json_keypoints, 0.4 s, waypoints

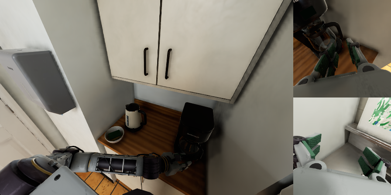R 452 -520 463, 72 60 -35, 58 -80 -17, 112. L 445 -12 143, 66 -57 -48, -65 -76 1, 34. Camera 104 39 724, 76 40 -52, 46 -89 0
{"right": {"points": [365.8, -592.2, 505.9, 413.5, -467.6, 475.0, 490.1, -572.5, 452.0]}, "left": {"points": [365.7, 56.9, 200.6, 427.7, -32.6, 143.4, 463.0, 8.7, 142.8]}}

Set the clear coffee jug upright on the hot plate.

{"done": true}
